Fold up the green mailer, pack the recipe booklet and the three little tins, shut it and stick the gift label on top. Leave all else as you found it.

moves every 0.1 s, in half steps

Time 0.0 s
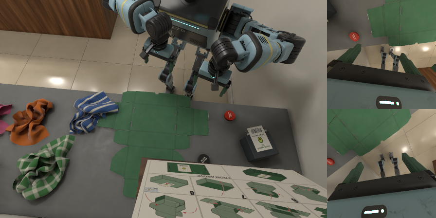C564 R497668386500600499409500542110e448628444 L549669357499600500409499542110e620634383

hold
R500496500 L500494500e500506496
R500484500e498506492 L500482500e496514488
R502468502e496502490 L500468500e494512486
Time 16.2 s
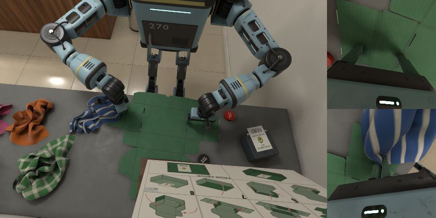C564 R451720353500600500452501588005e392645398 L549724339499600500400499507100e614647376

hold
L471480497e475486484
L436458492502502498500e450478470
L403462492e427486463
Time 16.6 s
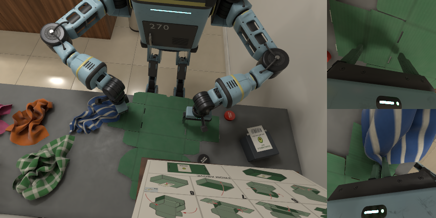C564 R452720353500600500452500588005e392645398 L540719338500600500400500508100e609645373

L395486493500502500500e413500466
L392496494
L391498494500502500500
L392500496500504500500
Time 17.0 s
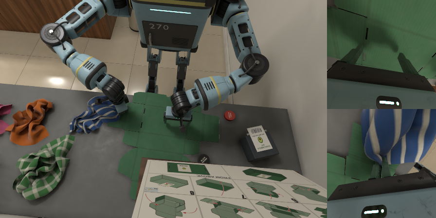C564 R452720353500600500452501588005e392645398 L517718337500600501400500509100e590646367

L390498496
L390498494498502500500e394502495
L397502493498502500500e395500503
L420520493e414512508
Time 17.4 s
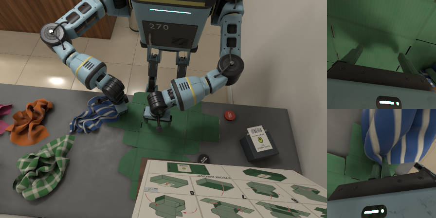C564 R451720353500600500452501588005e392645398 L495718336501600500401501511100e567647366

L446538495500502502500
L475542496
R502500502 L493530497
R515500518 L500518500
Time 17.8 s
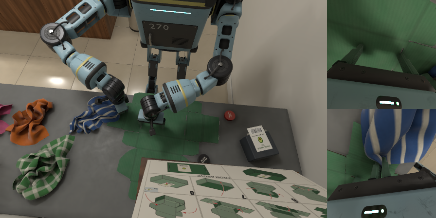C564 R452720353500600499452501588005e392645398 L490724335499600500401499512099e558651368

R528498534e505494495
R533500549 L502516500500500498500
R527502554
R520502560
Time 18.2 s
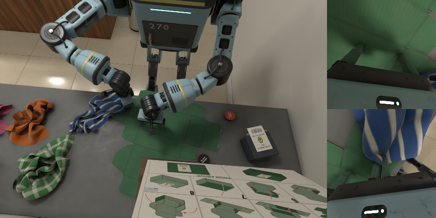C564 R457720363500600498452502588005e392644398 L489724336499600500401499513100e558651368

R514500559
R508500560
R503498556
R498496551
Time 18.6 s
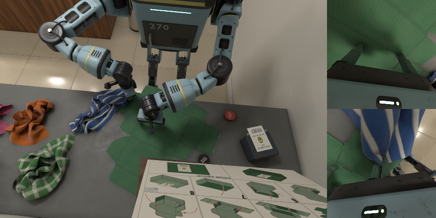C564 R459720374501600498452502588005e390645400 L489724336499600500401499512100e558651368

R496496547
R495498531
hold
hold
hold
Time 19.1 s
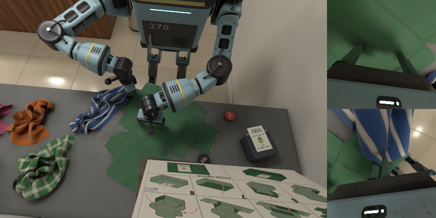C564 R459719379501600498452502588005e388646402 L489724336499600500401499512100e557651368

hold
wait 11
R490500489502492502500 L512512488500492498500
R484500474504486501500 L515508481500486498500
R481498459502482500500 L520508472500480498500
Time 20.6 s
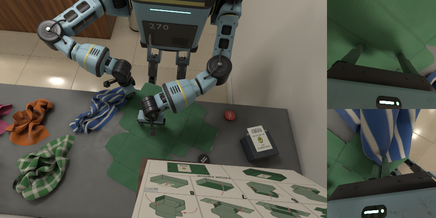C564 R457719375500600500447500585005e388645402 L490724334499600501400499507100e557652368

R481498446500478500500e505486493 L521508470498476498500
R482500440500476500500e508486488 L523508470498474498500
R484500438500474500500 L524508472500474498500
R484500438500476500500 L522508472500474498500
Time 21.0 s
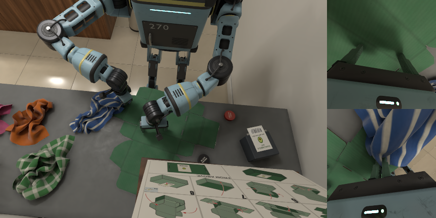C564 R454719363500600500433500574005e389643400 L493724328499600500401499489100e558652368

R486498439498478500500 L522508474500474498500
R491500449498480500500 L521508480500478498500
R495502460500482500540 L520508485500484498500
R498502476500490500540 L512508490500490498500
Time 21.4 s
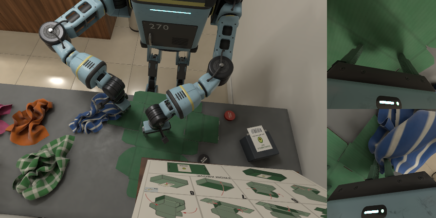C564 R452719353500600500423500564022e392643397 L496724325499600500403499476100e559652368

R499500492500496500540
R500500498500500500531 L506508497
hold
hold
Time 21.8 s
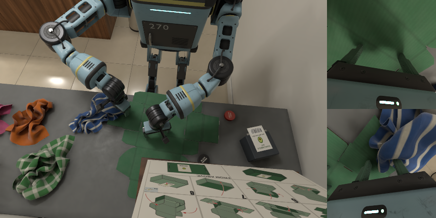C564 R452719353500600500423500564060e393643397 L496724325499600500403499475100e559652368

R500498500
R500478500
R500452498
R500428498
